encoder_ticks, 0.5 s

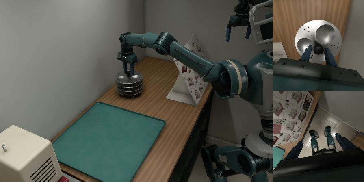R joints 136 17 -96 91 -45 97 -105, 352 -17 326, 0 0 -100, 0 -100 0, 110. L joints -46 134 5 52 -35 76 101, 487 580 144, 1 0 -100, 82 57 1, 42. Torso joints 253. Base. Camera -716 774 809, 82 -16 -55, -22 -97 -5
3600,2237,953,3085,1531,3148,851,110,1527,3576,2104,2640,1649,2916,3196,42,253,0,0,2048

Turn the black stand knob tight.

3600,2238,953,3086,1531,3148,851,110,1528,3609,2036,2639,1720,2900,3557,42,253,0,0,2048
